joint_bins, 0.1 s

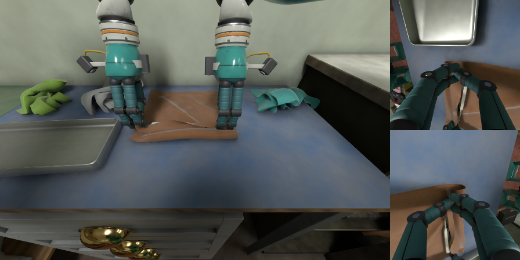R joints 77 31 -72 76 94 -93 -121, 423 -65 849, -34 0 -94, -94 -1 34, 0, tips 0 -14 143, 12 -3 144, -12 -3 144. L joints 98 41 -108 82 120 -70 -132, 427 128 852, -33 0 -94, 94 0 -33, 0, tips 0 7 144, 12 1 146, -12 3 143. Torso joints 486. Base. Head 0 43. Camera 191 0 1049, 73 0 -68, 0 -100 0

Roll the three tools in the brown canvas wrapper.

128 128 128 129 128 128 128 0 128 128 128 128 128 128 128 128 128 128 128 128 127 128 127 128 0 128 128 128 128 128 128 128 128 128 128 128 128 128 128 128
